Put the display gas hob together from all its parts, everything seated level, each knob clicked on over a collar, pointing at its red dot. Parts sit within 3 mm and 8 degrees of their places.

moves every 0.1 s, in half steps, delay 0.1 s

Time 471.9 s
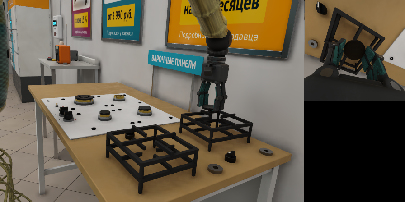C514 R554554465500600500436500577057e490436382

R433508585e496484556
R433506585e495486558
R430506586e495486560
R431506584e495488563
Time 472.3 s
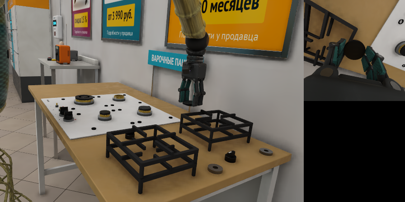C514 R539556483500600500436500577057e488432396

R431506584e492488565
R431506584e491492567
R431508584e490496569
R431508584e487494572
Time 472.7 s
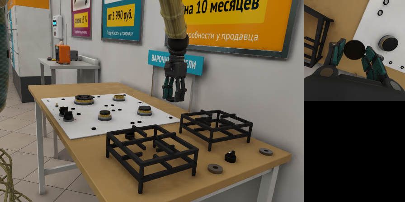C514 R524557502500600500436500577057e486430411

R431506584e486496573
R430504586e484498572
R433506585e481502573
R433506585e478502574
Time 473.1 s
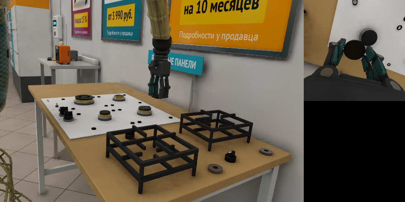C514 R507559523500600500436500577057e482430428

R431506584e478504574
R431506584e477506573
R431508584e474510574
R431508584e470510574
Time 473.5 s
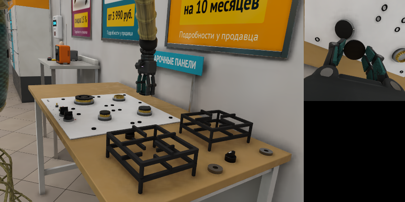C514 R494561539500600500436500577057e477431445

R431506584e468512573
R431506584e468516573
R431508584e466520572
R433512585e464524572
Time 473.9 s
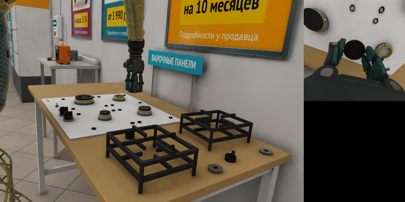C514 R478563558500600500436500577057e469435461

R435516581e464528572
R441518573e466526563
R448518563e468526555
R462520546e477524542
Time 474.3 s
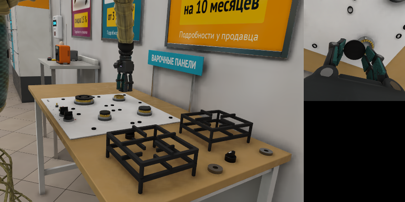C514 R465567575500600500436500577057e461441476

R474520530e486520529
R485516517
R491514509
R498510504
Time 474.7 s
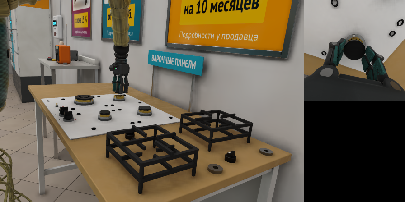C514 R461571579500600500436500577057e459444480

R499506502
R500502500
hold
hold
hold
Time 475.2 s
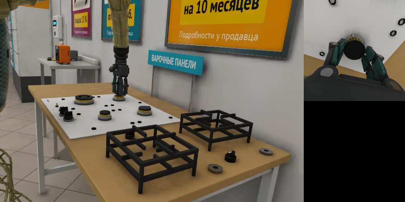C514 R461572580500600500436500577057e459445481

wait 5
R499498497
hold
hold
R500500500
hold
hold
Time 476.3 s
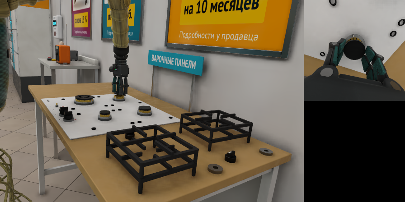C514 R461572579500600500436500577057e459445481

R498500499
R496504498
R497506496
R499508497
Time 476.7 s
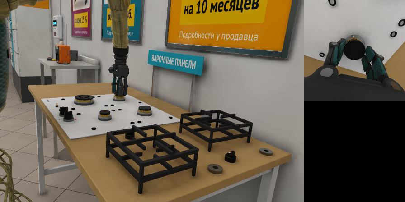C514 R461573579500600500436500577057e459445481

R498508499
R498508499
R500506500
R500506500
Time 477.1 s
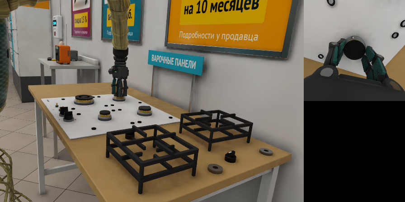C514 R461575579500600500436500577057e459446481

hold
hold
R500502500500500500512
R500500500
hold
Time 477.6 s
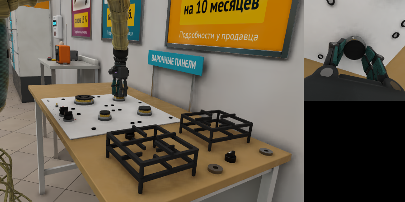C514 R461575579500600500436500577069e459446482

hold
hold
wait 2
R500486500
R502474496
